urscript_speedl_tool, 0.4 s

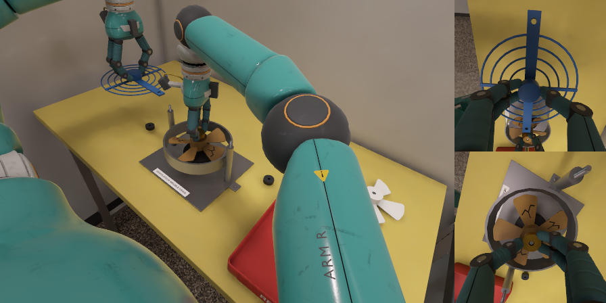R -47 378 474, 0 100 0, 16 0 99, 19, tips 0 -18 144, 12 18 146, -12 19 145. L -225 306 621, 1 100 0, 64 -1 77, 26, tips 0 22 145, 12 -21 146, -12 -22 146. Base. Camera 488, 4 68 73, 100 -7 0

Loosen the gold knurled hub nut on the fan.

speedl(in_tool([-0.001, 0.001, 0.000, 0.00, -0.01, -2.08]), a=5) # right
rq_move(246) # right
set_thumb([0.000, 0.000, 0.000]) # right
set_index([0.000, 0.000, 0.000]) # right
set_middle([0.000, 0.000, 0.000]) # right
speedl(in_tool([0.000, 0.000, 0.000, 0.00, 0.00, 0.00]), a=5) # left
rq_move(232) # left
set_thumb([0.000, 0.000, 0.000]) # left
set_index([0.000, 0.000, 0.000]) # left
set_middle([0.000, 0.000, 0.000]) # left
set_base([0.000, 0.000, 0.000])
